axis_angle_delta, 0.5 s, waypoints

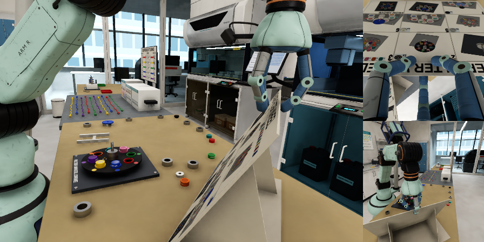R 537 -202 261, 0 0 -100, 90 44 0, 31, tips 0 -24 147, 20 12 147, -20 12 147. Base. Camera 309 -556 328, 17 95 -27, 99 -16 4

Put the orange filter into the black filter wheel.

position: -0.1 0.2 5.1; rotation: -0.50 -0.87 -0.05 0.2; gripper: 3.9; thumb: 0.0 -0.4 0.0; index: 0.3 0.1 -0.1; middle: -0.3 0.2 0.0
base: 0.0 0.0 0.0
